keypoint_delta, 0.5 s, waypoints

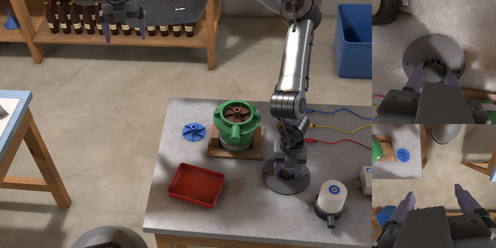R -231 815 1095, 0 100 0, -100 0 -7, 94. L 240 1153 820, 0 100 0, -99 0 12, 48. Base. Camera 1973, -5 74 67, 100 6 0

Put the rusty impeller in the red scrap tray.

R501500500500501501500501501 L500492500484500502516500498 B500500500
